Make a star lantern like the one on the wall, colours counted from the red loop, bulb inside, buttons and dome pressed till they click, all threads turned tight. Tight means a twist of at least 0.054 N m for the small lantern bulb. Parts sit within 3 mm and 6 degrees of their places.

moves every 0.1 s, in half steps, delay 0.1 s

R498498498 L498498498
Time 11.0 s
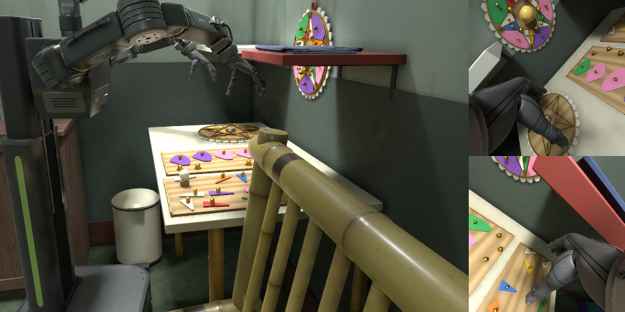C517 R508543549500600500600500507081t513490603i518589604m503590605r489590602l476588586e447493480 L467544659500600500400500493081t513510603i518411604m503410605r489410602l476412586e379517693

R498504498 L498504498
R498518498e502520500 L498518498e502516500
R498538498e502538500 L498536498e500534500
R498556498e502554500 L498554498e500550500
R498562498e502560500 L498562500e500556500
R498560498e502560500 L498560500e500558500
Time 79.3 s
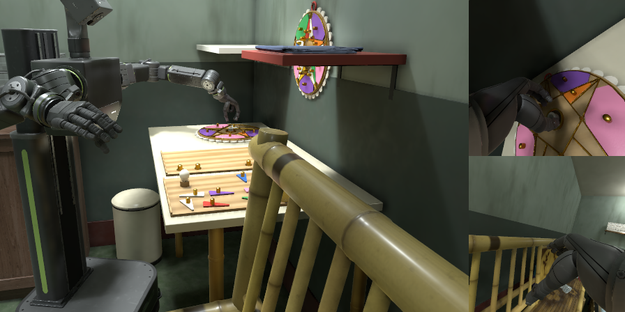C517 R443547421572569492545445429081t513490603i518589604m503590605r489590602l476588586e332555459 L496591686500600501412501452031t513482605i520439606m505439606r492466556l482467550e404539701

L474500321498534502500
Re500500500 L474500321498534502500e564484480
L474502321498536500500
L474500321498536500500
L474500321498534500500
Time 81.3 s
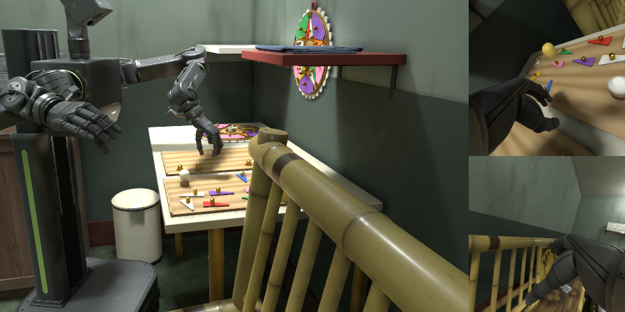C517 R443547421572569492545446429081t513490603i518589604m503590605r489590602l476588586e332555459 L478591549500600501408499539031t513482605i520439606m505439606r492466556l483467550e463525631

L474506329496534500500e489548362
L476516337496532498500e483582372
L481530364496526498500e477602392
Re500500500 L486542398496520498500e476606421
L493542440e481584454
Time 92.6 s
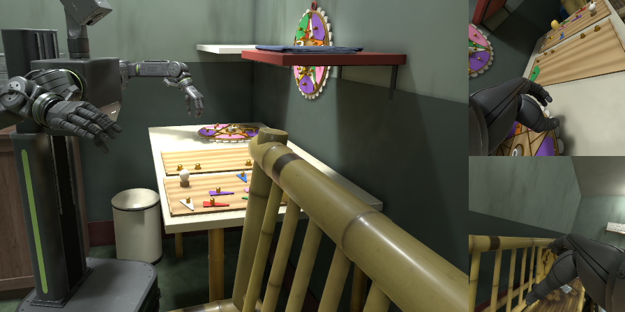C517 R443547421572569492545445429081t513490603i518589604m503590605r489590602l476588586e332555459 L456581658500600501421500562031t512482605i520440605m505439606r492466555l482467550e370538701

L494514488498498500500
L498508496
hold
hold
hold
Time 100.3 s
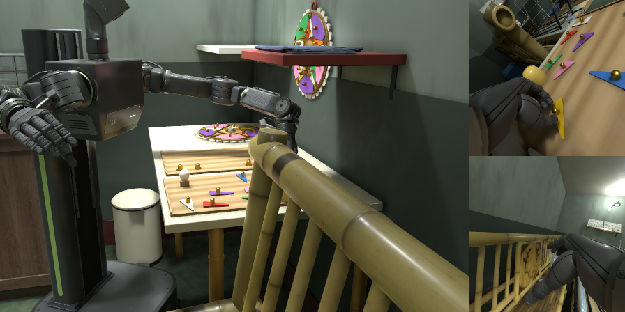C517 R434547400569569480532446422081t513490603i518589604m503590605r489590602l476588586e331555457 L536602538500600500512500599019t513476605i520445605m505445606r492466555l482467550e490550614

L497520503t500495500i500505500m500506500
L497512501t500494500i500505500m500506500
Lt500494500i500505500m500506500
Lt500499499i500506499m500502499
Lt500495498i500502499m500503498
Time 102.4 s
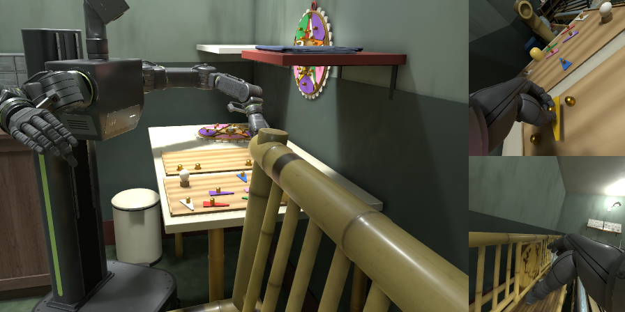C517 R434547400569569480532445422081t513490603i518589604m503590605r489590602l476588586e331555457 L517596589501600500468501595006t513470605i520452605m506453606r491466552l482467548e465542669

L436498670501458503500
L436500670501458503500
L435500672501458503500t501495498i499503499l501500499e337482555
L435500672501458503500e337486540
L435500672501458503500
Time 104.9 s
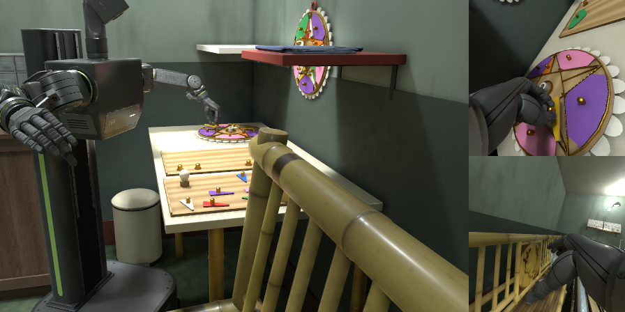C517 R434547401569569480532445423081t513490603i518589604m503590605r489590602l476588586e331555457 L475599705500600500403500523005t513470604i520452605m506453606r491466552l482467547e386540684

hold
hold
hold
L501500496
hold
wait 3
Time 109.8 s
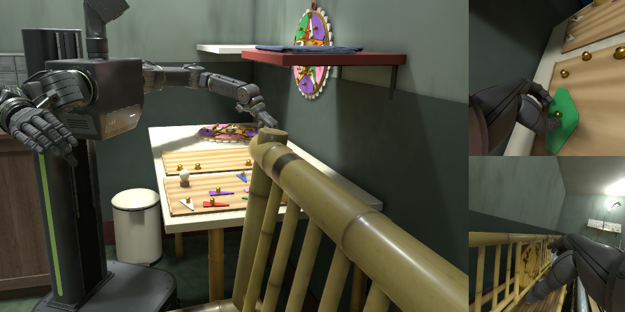C517 R434547400569569480532445422081t513490603i518589604m503590605r489590602l476588586e331554457 L532599618500600500416500555031t513482604i520439605m506439605r491466555l482467550e455543677

hold
hold
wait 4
L497498503
hold
hold
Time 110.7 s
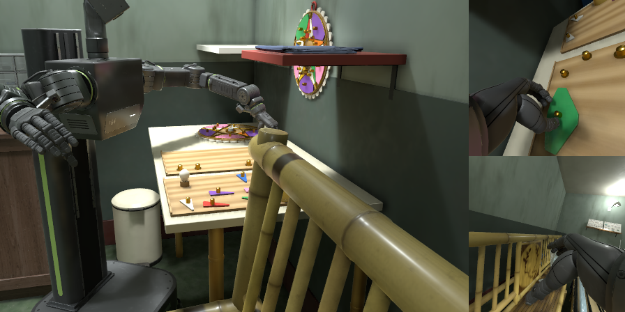C517 R434547400569569480532445422081t513490603i518589604m503590605r489590602l476588586e331554457 L532600618500600500416500555031t513482604i520439605m506439605r491466555l482467550e455543677

hold
hold
L497508501t500495500i500505500m500504500
L497516503
L497526503i500505500m500504500
L497530503t500496500i500505500m500504500
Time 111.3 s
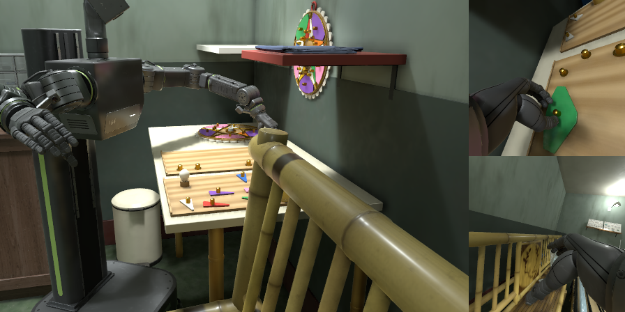C517 R434547400569569480532445422081t513490603i518589604m503590605r489590602l476588586e331554457 L532601618500600500416500555023t513478604i520444605m506443605r491466555l482467550e455543677

L497526503t500496500i500505500m500504500
L497520501i500506500m500504500
L497512501t500496500i500506500m500504500
Lt500496500i500506500m500505500
Lt500496500i500506500m500505500
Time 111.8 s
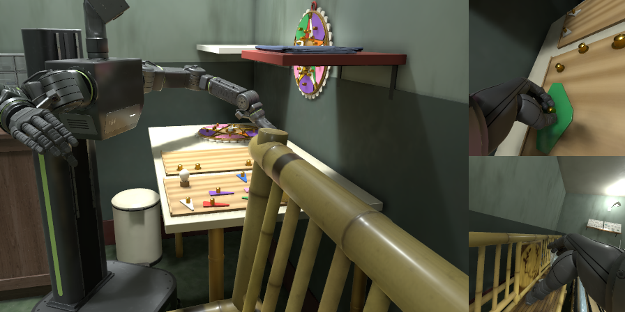C517 R434547400569569480532445422081t513490603i518589604m503590605r489590602l476588586e331554457 L531606618500600500416500555011t513473604i520452606m506449605r491466555l482467550e455544676

Lt500496500m500505500
Lt500501500i499501499m500505500
Lt500499500i499501499m500501500
L497490501t500495498i499505498r500500499l500500499
L498476506t500493498i499505499r500500498
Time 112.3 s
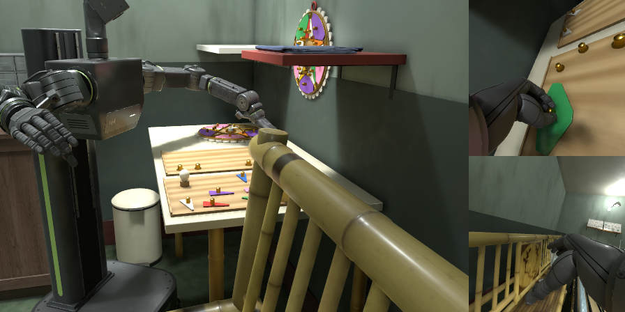C517 R434547400569569480532445422081t513490603i518589604m503590605r489590602l476588586e331554457 L531606618500600500416500555006t513473605i520454606m506453605r491466555l482467550e455544677

L493456525498496499500l500500498
L490442552498490499500t501495499m499502499r500500498
L482446593500482500500
L476460629500476500500l500500499
L471478655500472500500
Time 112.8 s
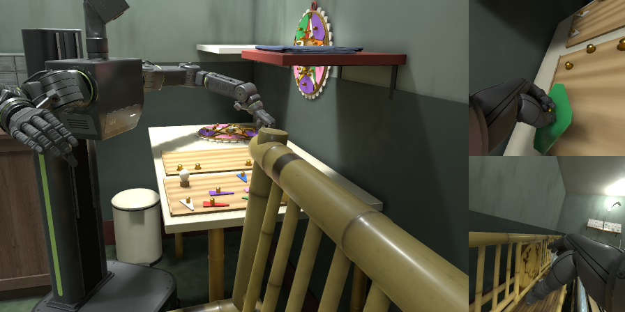C517 R434547400569569480532445422081t513490603i518589604m503590605r489590602l476588586e331554457 L529597631500600500412500548005t512472605i520455606m505453605r491466553l482467547e447540681

L468490669500468500500e411482537
L466496675500468500500e413486531
L466498677500468500500e419488525
L466496677500466500500e428492519
L466498677500466500500
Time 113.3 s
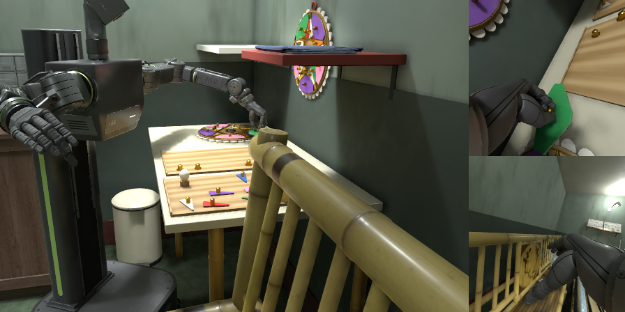C517 R434547401569569480532445422081t513490603i518589604m503590605r489590602l476588586e331555457 L524596661500600499405500530005t512472605i520455606m505453605r491466552l482467547e433538687

L466500677502466501500
L467500679502466501500
L467500677502466501500
L467498677502468501500
L468498669502468501500
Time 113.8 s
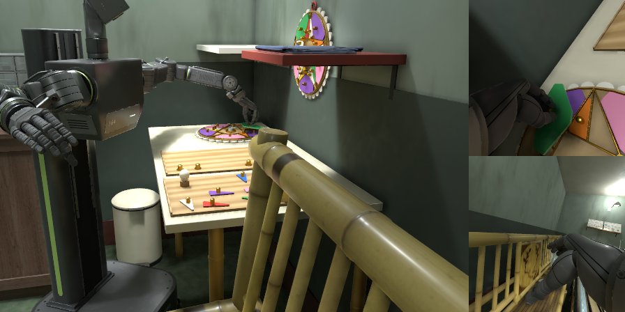C517 R434547401569569480532445423081t513490603i518589604m503590605r489590602l476588586e331555457 L517596700500600499400500506005t512472605i520455606m505453605r491466552l482467547e423537688

L471498655502470501500
L477498621502476501500
L484500583503484499500
L490508545
L496514522
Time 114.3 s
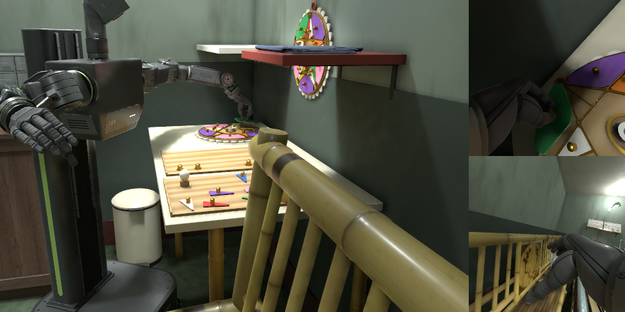C517 R434547401569569480532445423081t513490603i518589604m503590605r489590602l476588586e331555457 L513596722500600499400500491005t512472605i520455606m505453605r491466552l482467547e425538688

L499518508
L499516502
hold
L499506497
L501502498
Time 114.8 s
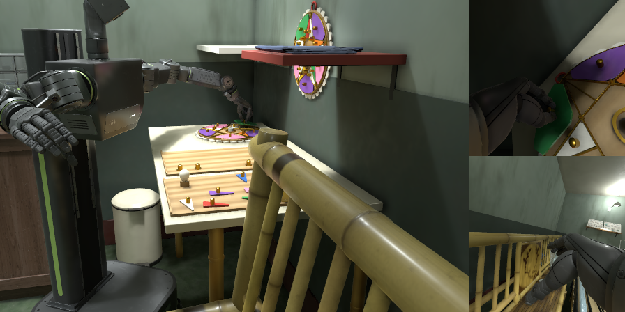C517 R434547401569569480532445423081t513490603i518589604m503590605r489590602l476588586e331555457 L513599724500600500400500490005t512472605i520455606m505453605r491466552l482467547e427538688

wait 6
L499498497
hold
hold
hold
L501506498499494497500
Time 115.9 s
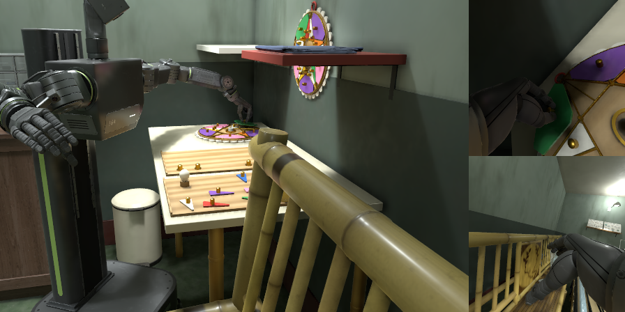C517 R434547401569569480532445423081t513490603i518589604m503590605r489590602l476588586e331555457 L513599723500600500400500490005t512472605i520455606m505453605r491466552l482467547e427538688

L501516498500488494500
L501522498500488494500
L499522497
L499518497
L499514497501498498500
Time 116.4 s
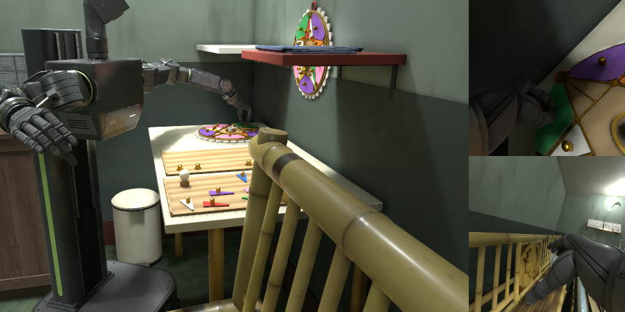C517 R434547401569569480532445423081t513490603i518589604m503590605r489590602l476588586e331555457 L513603723503600500401503484005t512472605i520455606m505453605r491466552l482467547e426538688

L498510499
hold
Lt502496499i499503499m500503498r500499499
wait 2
Lt501498500i500502500m500501500
L500498500t499500500i501500500m500500501r500501501
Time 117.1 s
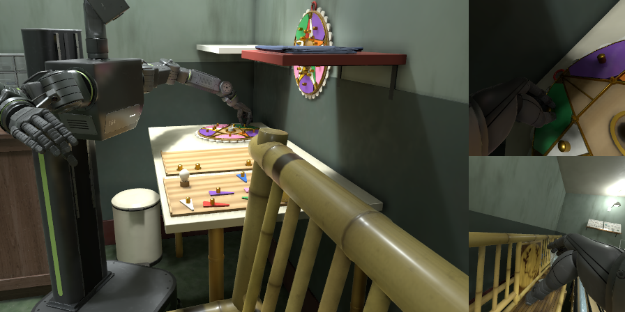C517 R434547401569569480532445423081t513490603i518589604m503590605r489590602l476588586e331555457 L513604723504600500401504484005t512471605i520455606m505453605r492465552l482467547e426538688

Lt500501500i500499500m500499500
Lt500502500i500496501m500498500
Lt500502500i500496500m500497500
L498496499t500503500i501493501m500497500
L499486497t501507500i499489499m500492500r500500501l500500501
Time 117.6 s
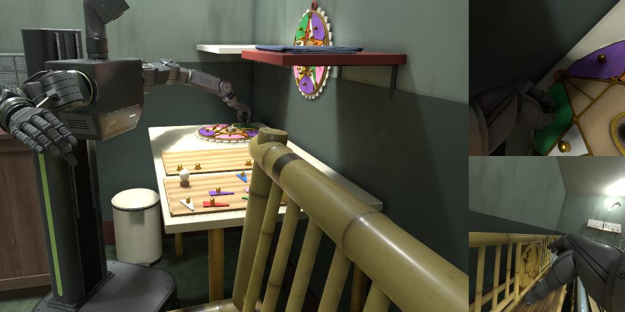C517 R434547401569569480532445423081t513490603i518589604m503590605r489590602l476588586e331555457 L513604723504600500401504484010t512474605i520453607m505450606r492466552l482467547e426538688

L498474493t501509500i499486500m500490500r500500502
L497456473500504500500t501506500i499490499l500500501
L493442447500508500500i500496499r500500502l500500501e458490506
L488448407500512500500l501500501
L484460371500518500500l501500501
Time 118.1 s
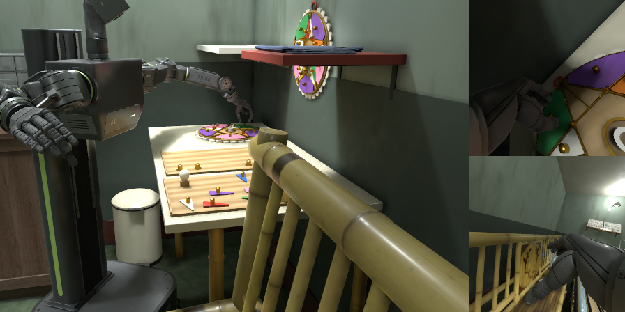C517 R434547401569569480532445423081t513490603i518589604m503590605r489590602l476588586e331555457 L512597716503600500401503487030t513482605i520440606m505440605r492466555l482467549e420536689

L480478347499522502500
L479488331497524501500l500500501
L479496325497524501500
L478498321497524501500e484486498
L478500321497524501500e496494499
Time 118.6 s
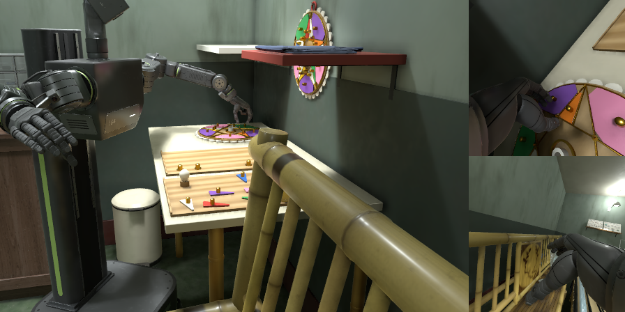C517 R434547401569569480532445422081t513490603i518589604m503590605r489590602l476588586e331555457 L509594685503600500400503502030t513482605i520440605m505440606r492466555l482467550e412532689

L478500321497526501500e506502500
L476500320497526501500e519506500
L476500320497526501500e536510500
L476502320497526501500e554516498
L478500323497524501500
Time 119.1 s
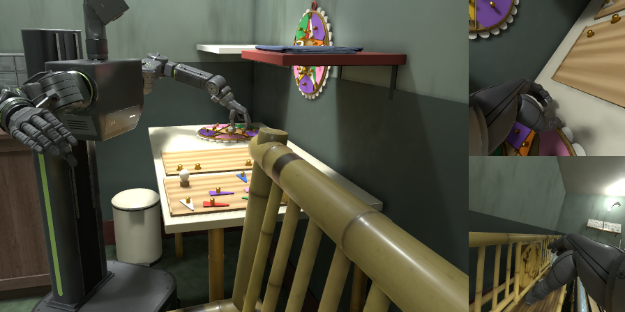C517 R434547401569569480532445422081t513490603i518589604m503590605r489590602l476588586e331555457 L505594653502600500401502517030t513482605i520440605m505440606r492466555l482467550e414532689

L478500323499524502500
L477500324499524502500
L477500324499526502500
L477500324497526501500
L479498325498524499500
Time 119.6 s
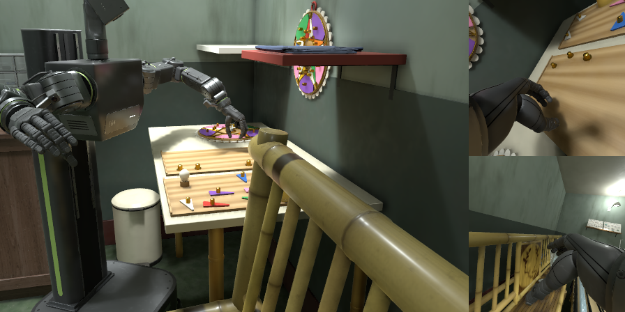C517 R434547400569569480532445422081t513490603i518589604m503590605r489590602l476588586e331555457 L501594618501600500406501533030t513482605i520440605m505440605r492466555l482467550e431537687

L479498325498524499500e650540428
L479498325498524499500e653536408
L479498325500524500500
L477498324500524500500
L476498326500524500500e630524359
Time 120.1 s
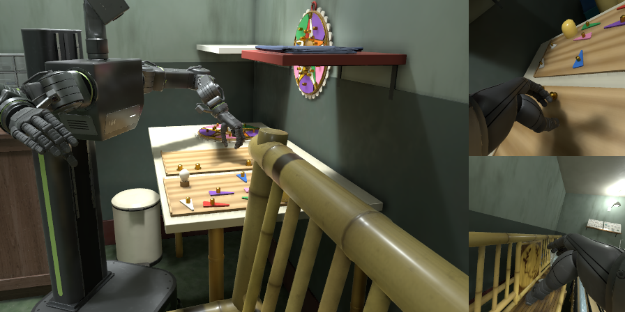C517 R434547400569569480532445422081t513490603i518589604m503590605r489590602l476588586e331555457 L497594580500600500413501549030t513482605i520440605m505440606r492466555l482467550e467546667

L475498324498526499500e618496346
L474498326498526499500e603470335
L474498326500524500500e587452329
L476498326500524500500e567464328
L478498327500524500500e547476330
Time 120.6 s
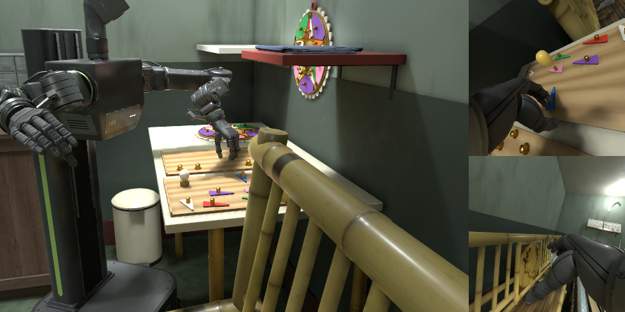C517 R434547400569569480532446422081t513490603i518589604m503590605r489590602l476588586e331555457 L493594548500600500421500562030t513482605i520440605m505440605r492466555l482467550e485544642

L478498327498524499500e527494332
L478498327498524499500e513500337
L476498328497524501500e498506338
L477502331497524501500e485510344
L478504340497524501500e474520355
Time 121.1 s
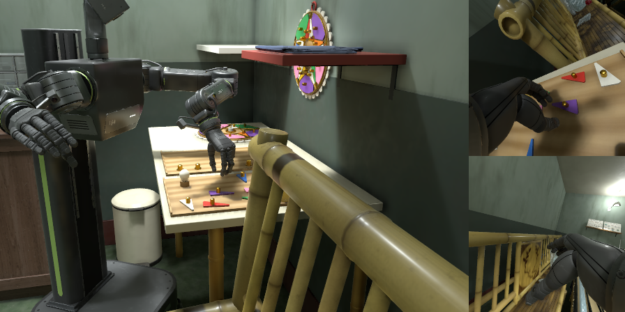C517 R434547400569569480532446422081t513490603i518589604m503590605r489590602l476588586e331554457 L488594510499600501434499575030t513482605i520440605m505440605r492466555l482467550e490541602

L483516367498520499500e470532381
L488526401496514499500e472534412
L493530440496508499500
L497524471
L499518491
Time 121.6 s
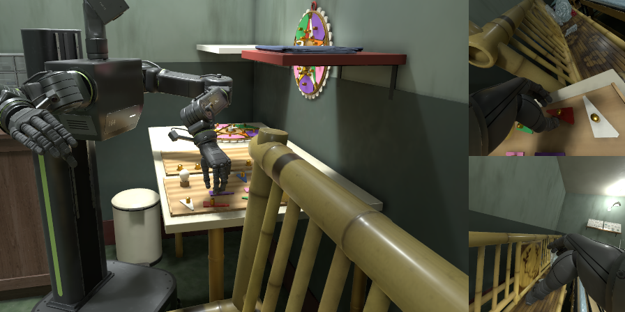C517 R434547400569569480532446422081t513490603i518589604m503590605r489590602l476588586e331555457 L485599491499600501441499581030t513482605i520440605m505440605r492466555l482467550e485546585

hold
hold
hold
L501500503
hold
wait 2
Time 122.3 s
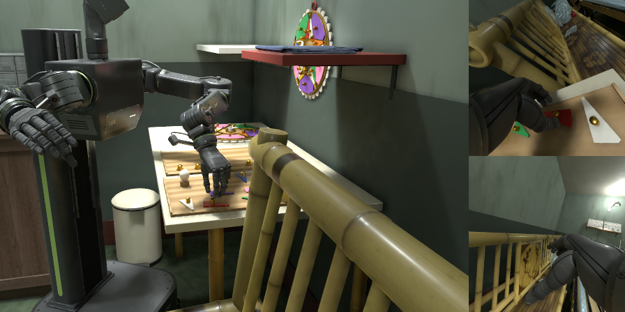C517 R434547400569569480532446422081t513490603i518589604m503590605r489590602l476588586e331555457 L486600490500600500441500581030t513482605i520440605m505440605r492466555l482467550e485547584

hold
hold
L499498504
L498498506
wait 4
L499508504t500494500i500505500m501505500
L498516506500502500500
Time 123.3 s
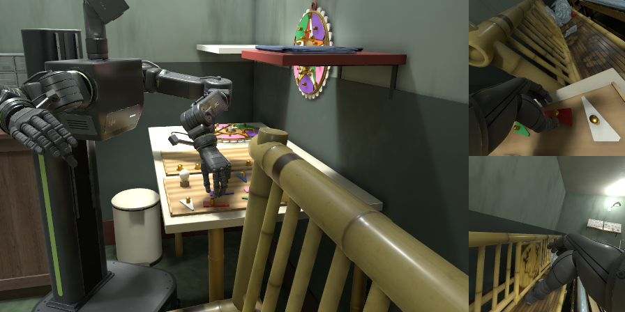C517 R434547400569569480532446422081t513490603i518589604m503590605r489590602l476588586e331555457 L486600491500600500441500581030t513482605i520440605m505440605r492466555l482467550e485547585

L498526506t500494500i500505500m500506500
L498528506t500495500i500506500m500506500
L499526504t500495500i500505500m500506500
L499520504t500495500i500506500m500506500
Lt500494500i500506500m500506500
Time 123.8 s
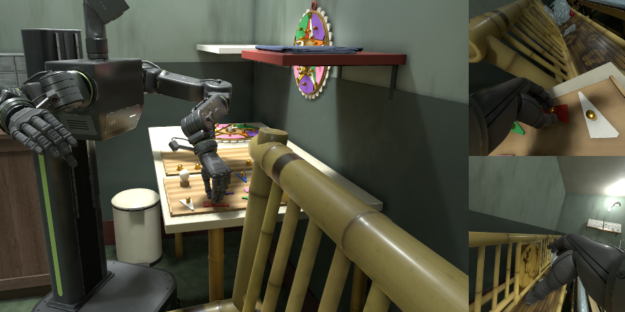C517 R434547400569569480532446422081t513490603i518589604m503590605r489590602l476588586e331555457 L485605491500600500442500581013t513474605i520448606m505448606r492466555l482467550e485550585

L499506502t500494500i500506500m500506500
Lt500499499i500501499m500506499
Lt500495498i499503498m500502498
Lt500494498r500500498l500500499
L499500504m500500499l500500498
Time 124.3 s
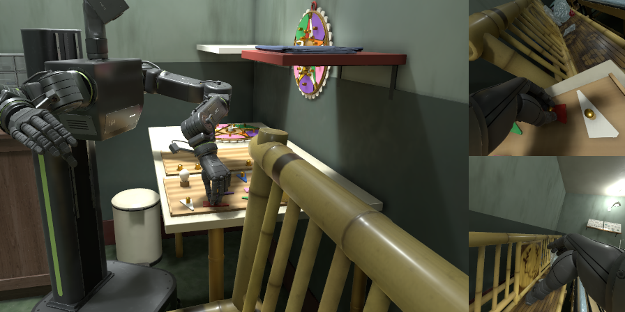C517 R434547400569569480532446422081t513490603i518589604m503590605r489590602l476588586e331555457 L485606491500600500442500582006t513472605i520452605m506454606r492466555l482467550e485551585

L499490504i500502500r500500498
L500478506r500499498l501500498
L501456526
L504442554i499504499m499503499e521464550
L510446597500498500500e528464588
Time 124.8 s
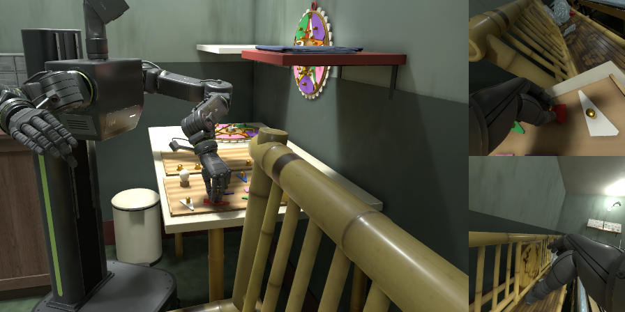C517 R434547400569569480532446422081t513490603i518589604m503590605r489590602l476588586e331555457 L486603492500600500442500581006t512470605i521451606m506453605r492466552l482467547e486550586

L517460633500496500500e529470623
L520478660e523480652
L521490675502496501500e511486669
L521496681502496501500e494490674
L521498683502496501500e478488679
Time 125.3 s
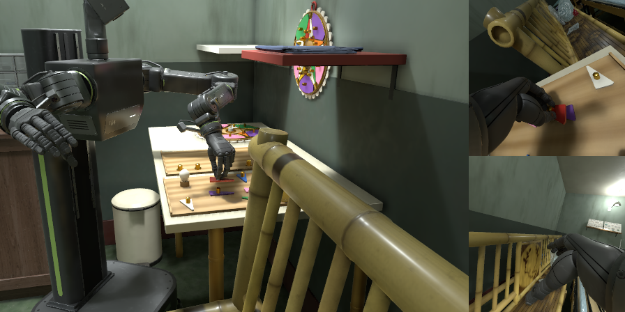C517 R434547400569569480532446422081t513490603i518589604m503590605r489590602l476588586e331555457 L489596517500600499441501580005t512470605i520452606m505454605r492466552l482467547e491545610

L521498683502496501500e460486681
L521498681502496501500e442488679
L521500681502496501500e422488674
L521500683502496501500e402486669
L521500683502496501500
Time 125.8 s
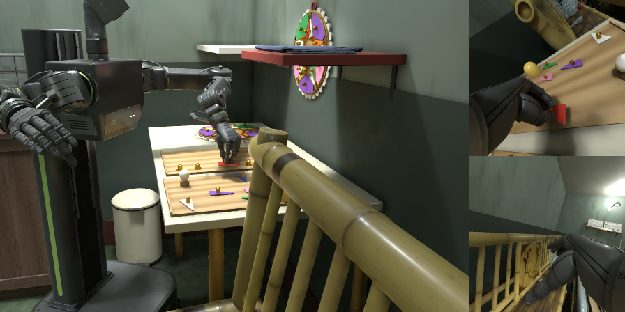C517 R434547400569569480532446422081t513490603i518589604m503590605r489590602l476588586e331555457 L494596552500600499438501579005t512470605i520452606m505454605r492466552l482467547e483542646

L521500683502496501500
L521500683502494501500t502495499m500501500
L521500683
L521500683
L521500681502496501500
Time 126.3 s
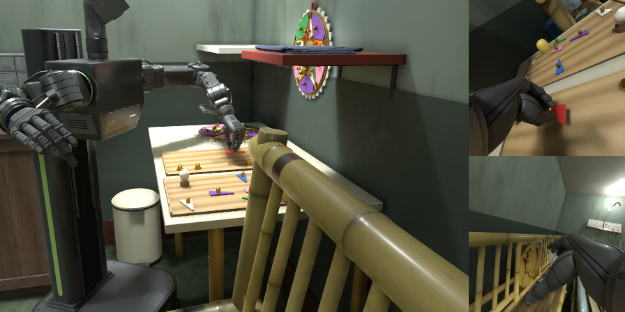C517 R434547400569569480532445422081t513490603i518589604m503590605r489590602l476588586e331554457 L498596587500600500436500577005t513470605i520452606m505453606r492466552l482467547e458540675

L523498682500494500500
L523498682e380498539
L522498684500494500500e393502526
L522498684e413506518
L521498681500496500500e432504512
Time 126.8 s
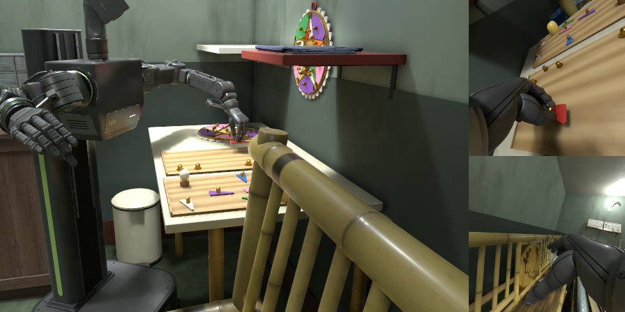C517 R434547400569569480532445422081t513490603i518589604m503590605r489590602l476588586e331555457 L503596626500600500433500575005t513470605i520452606m505453606r492466552l482467547e428540688

L521500681502496501500e449504507
L522500679502496501500e467508503
L522500679502496501500
L522500679500494500500
L522500679
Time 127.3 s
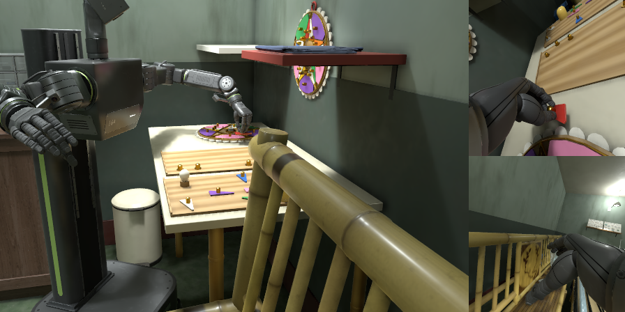C517 R434547401569569480532445423081t513490603i518589604m503590605r489590602l476588586e331554457 L508596662499600499432500573005t513470605i520452606m505453606r492466552l482467547e422541688

L522500679503496499500
L522500677503496499500
L521500670503496499500
L520500655502496501500
L515498622
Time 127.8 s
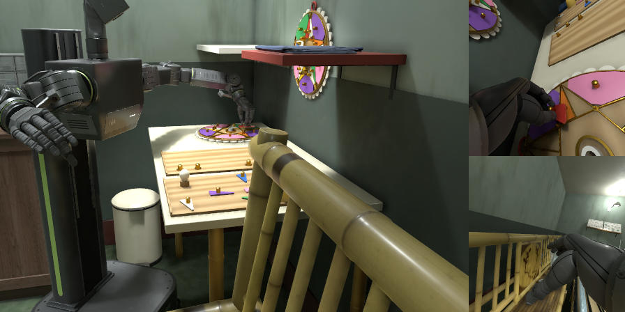C517 R434547401569569480532445423081t513490603i518589604m503590605r489590602l476588586e331554457 L512596694500600499430501571005t513470605i520452606m505453606r492466552l482467547e430541687

L511498582504496499500
L508504545
L503514522
L501518509
L499516502
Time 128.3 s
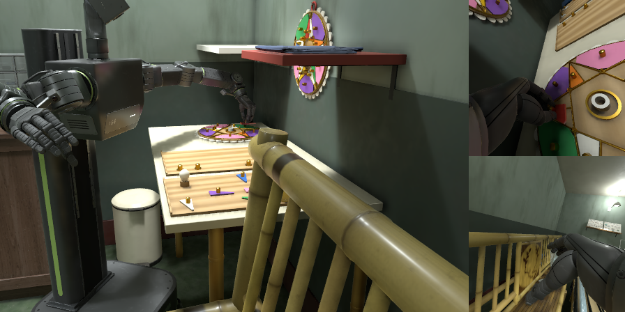C517 R434547401569569480532445423081t513490603i518589604m503590605r489590602l476588586e331554457 L514597710500600499428501570005t513470605i520452606m505453606r492466552l482467547e444540683

L500510500
L498506499
Lt500495499m500502499
hold
hold
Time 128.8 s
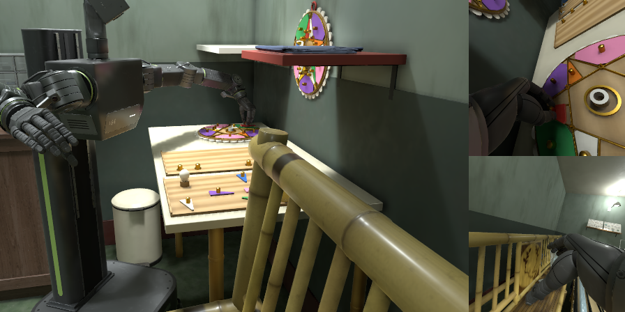C517 R434547401569569480532445423081t513490603i518589604m503590605r489590602l476588586e331554457 L514599711500600500428500570005t513470605i520452606m505453606r492466552l482467547e445541682

hold
hold
L499498497
hold
hold
L499498497
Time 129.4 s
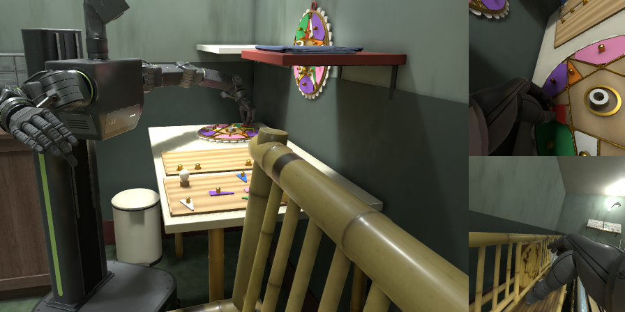C517 R434547401569569480532445423081t513490603i518589604m503590605r489590602l476588586e331554457 L514600711500600500428500570005t512470605i520452606m505454606r492466552l482467547e445541682

hold
hold
hold
L500508500500496500500
L501516498500492500500
L501522498500492500500
